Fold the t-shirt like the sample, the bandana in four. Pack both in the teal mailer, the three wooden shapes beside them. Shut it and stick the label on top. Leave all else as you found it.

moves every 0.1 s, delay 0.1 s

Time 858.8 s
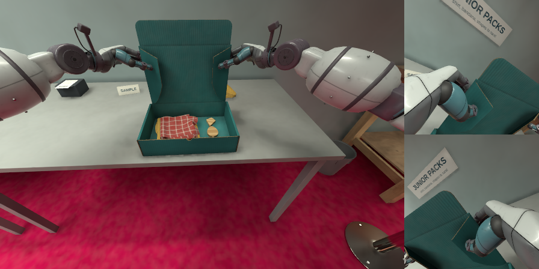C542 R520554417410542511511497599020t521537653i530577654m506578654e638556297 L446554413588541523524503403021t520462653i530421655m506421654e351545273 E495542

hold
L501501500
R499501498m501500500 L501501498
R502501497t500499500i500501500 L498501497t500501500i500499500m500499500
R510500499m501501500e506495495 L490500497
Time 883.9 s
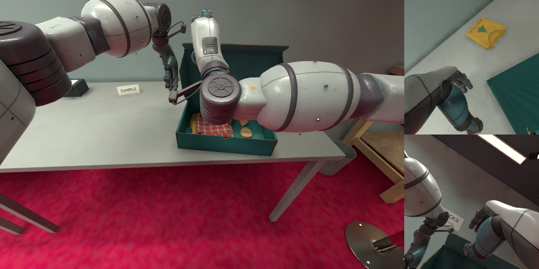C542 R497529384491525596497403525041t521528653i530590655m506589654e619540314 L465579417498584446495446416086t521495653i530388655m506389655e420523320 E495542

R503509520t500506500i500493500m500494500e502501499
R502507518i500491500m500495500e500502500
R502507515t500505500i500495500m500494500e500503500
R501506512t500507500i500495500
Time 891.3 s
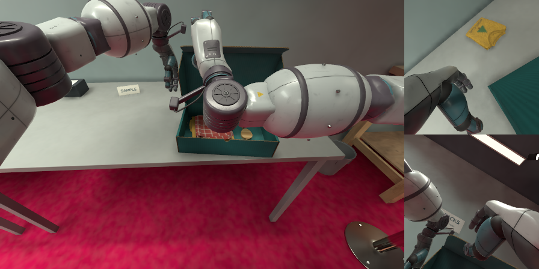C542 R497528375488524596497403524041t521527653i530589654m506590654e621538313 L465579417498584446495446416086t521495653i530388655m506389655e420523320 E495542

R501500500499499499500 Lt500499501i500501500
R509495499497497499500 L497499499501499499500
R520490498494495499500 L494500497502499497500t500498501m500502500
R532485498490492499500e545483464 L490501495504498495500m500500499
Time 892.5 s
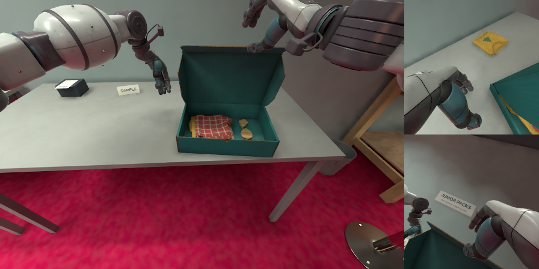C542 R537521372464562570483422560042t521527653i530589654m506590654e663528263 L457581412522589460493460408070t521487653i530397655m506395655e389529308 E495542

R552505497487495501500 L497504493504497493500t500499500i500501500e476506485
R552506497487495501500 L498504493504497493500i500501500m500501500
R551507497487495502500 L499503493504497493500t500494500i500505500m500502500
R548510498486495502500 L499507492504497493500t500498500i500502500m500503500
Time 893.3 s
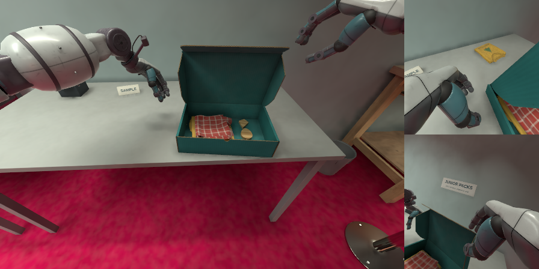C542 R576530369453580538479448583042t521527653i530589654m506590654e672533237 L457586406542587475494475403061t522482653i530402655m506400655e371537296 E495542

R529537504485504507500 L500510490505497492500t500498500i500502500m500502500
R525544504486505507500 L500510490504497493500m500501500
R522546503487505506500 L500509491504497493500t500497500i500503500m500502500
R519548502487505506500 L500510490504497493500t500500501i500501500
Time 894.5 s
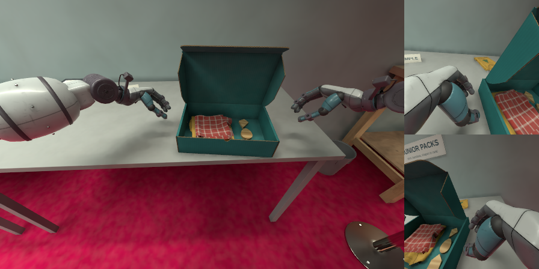C542 R590588373433573512510493599042t521527653i530589654m506590654e672539236 L460599393568573498502495400046t522475653i530410655m506406654e354553276 E495542

R484546514495508507500e495501524 L514518484504498493500m500504500e494512489
R484537511496507506500e495499523 L513516487503498494500t500497500i500503500m500499500
R486524509498505504500 L509511490502499496500t500501500i500501500m500500501
R492514504499503502500 L504506494t500499500i500501500m500501500
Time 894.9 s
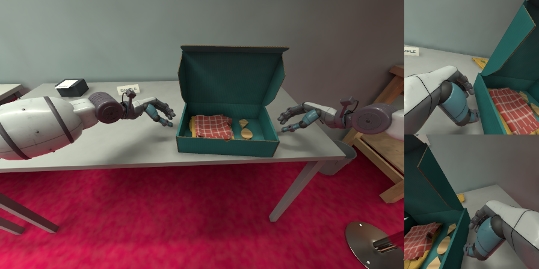C542 R583603377428568514519500598042t521527653i530589654m506590654e670539245 L465605387574568503504499400042t522473653i530412655m506408654e352557272 E495542

L502501498501500499500i500499500m500502500
R501501500
Lm500501500
hold
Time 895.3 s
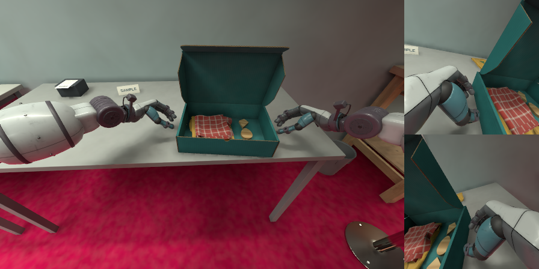C542 R583604378427567515520500598042t521527653i530589654m506590654e670539246 L466605387574567503504500400042t522473653i530411655m506411654e352558272 E495542

hold
R499500500 L501500500
R497500500 L503500500
R495500501 L505500499
R494500501 L506500499
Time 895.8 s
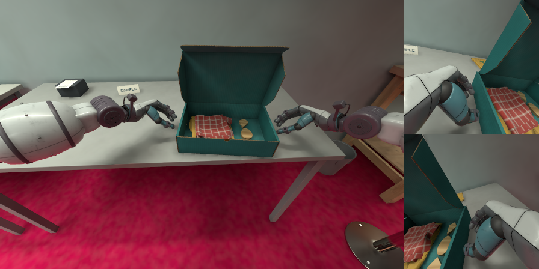C542 R582604378427567515520500598042t521527653i530589654m506590654e669539246 L467605387574567503504500400042t522473653i530411655m506411654e352558272 E495542

R494500501 L506500500
R494500500 L506500500
R494500500 L506500499
R494500500 L506500499
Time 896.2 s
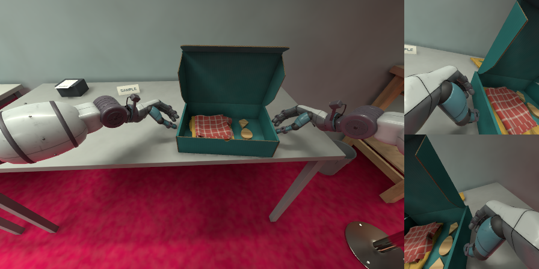C542 R579604378427567515520500598042t521527653i530589654m506590654e669539248 L469605386574567503504500400042t522473653i530411655m506411654e353559273 E495542

R495499501 L506500500
R496500501 L505500500
R496500501 L504500500
R496500500 L503500500
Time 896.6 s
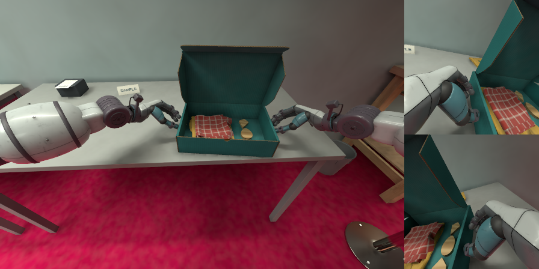C542 R577604379427567515520500598042t521527653i530589654m506590654e669539249 L471605386574567503504500400042t522473653i530411655m506411654e354560274 E495542

R496499500 L503500499
R496500500 L504501499
R496500500 L505501500t501501500
R501501500t503498500 L499501500
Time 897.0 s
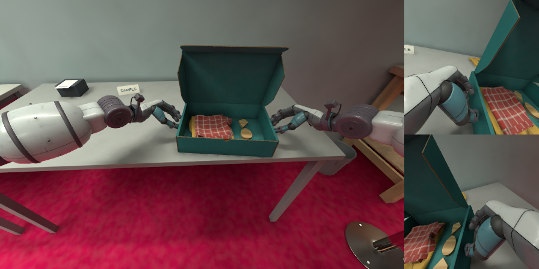C542 R576604379427567515520500598040t519528653i530589654m506590654e669539250 L472605386574567503504500400041t519472653i530411655m506411654e354560275 E495542

Rt504497501
hold
Rt503498501
Lt501501501
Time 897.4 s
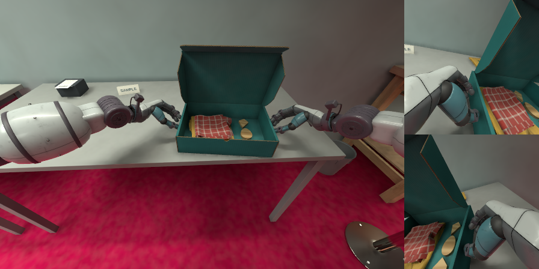C542 R577604378427567515520500598042t521527653i530589654m506590654e669539249 L472605386574567503504500400041t521473653i530411654m506411654e354560274 E495542

hold
R499500501
R498501501 L501501500t502502500
R497501502 Lt502502500
R495501502 L499501500
R492501503500500500500 L496501500500499500500
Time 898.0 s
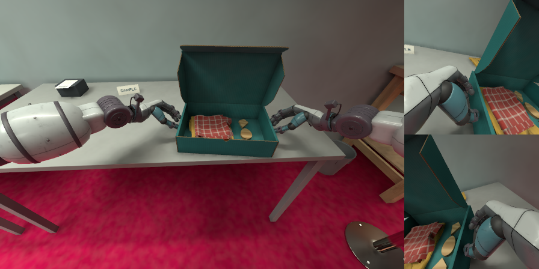C542 R576604379427567514519500598043t521526653i530589654m506590654e668539250 L472605386574567503504500400041t520473653i530411654m506411654e354560274 E495542

R489501503t504500500 L492501500
R486502504500499500500 L489501500500498500500
R484502505 L487501499t503502501
R482501506500499500500 L485501499500498500500
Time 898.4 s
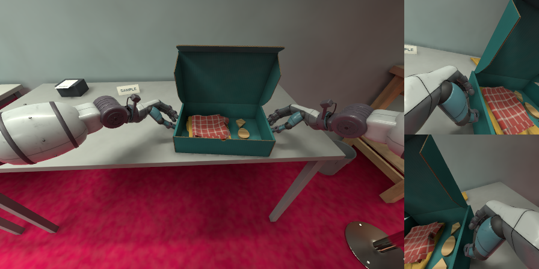C542 R572604380427567513518500598042t521527653i530589654m506590654e667539254 L467605386574567504506500400042t520473653i530411654m506411654e352559271 E495542

R480501506500499500500 L483501499500498500500
R479501506500499500500 L482501499500498500500
R479501506500499500500 L482501499500498500500t504501500
R479501506500499500500 L482501499500498500500e493495490
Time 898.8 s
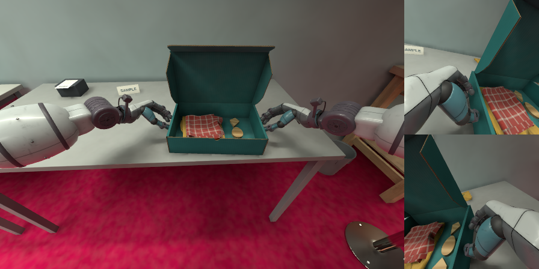C542 R565604382427567512516500599042t521527653i530589654m506590654e665539260 L460605386574567506508500400042t521474654i530411654m506411654e349559267 E495542

R479501506500499500500 L483501500500498500500e493496490
R479501506500499500500 L483500500500498500500e494496491
R479501506500499500500t504499501 L482501499500498499500e493498489
R479501507500499500500t504498501 L482501499500498500500e493497489
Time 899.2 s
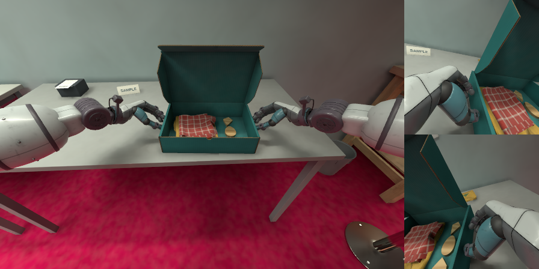C542 R557605384427567510513500599042t521527653i530589654m506590654e662540266 L452605385574567507510500401042t521473653i530411654m506411654e346557263 E495542

R479501506500499500500 L482501499500497500500e494498490
R479500506500499500500 L483500499
R479500506500499501500 L483500499500498500500
R479501507500499501500t505500500e491501516 L483500499500498500500
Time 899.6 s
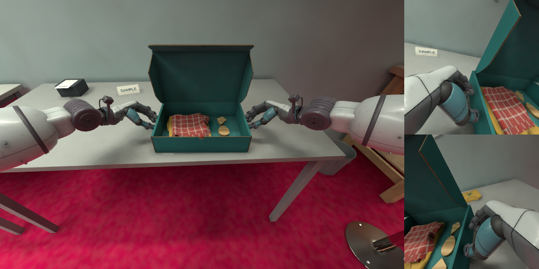C542 R549605387427568508511501599043t521526654i530589654m506590654e659540272 L444606385573567510513500401042t521473653i530411654m506411654e343556259 E495542

R480501506501499500500e491501515 L483500499500498499500
R481500506501499500500 L485500499500498499500
R482500505500499500500t505500500 L486500499
R485500504 L488500499500498500500
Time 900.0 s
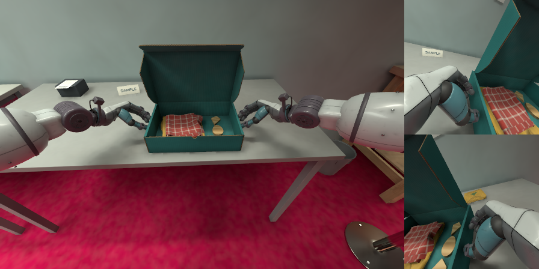C542 R542605389426567506509500600043t521526653i530589654m506590654e655540278 L437606385573567511515500401042t521473653i530411654m506411654e342555255 E495542

R488500503 L491500500t504501500
R491500502500500500500t505500500 L494500500
R493500502 L496500500
R494500502
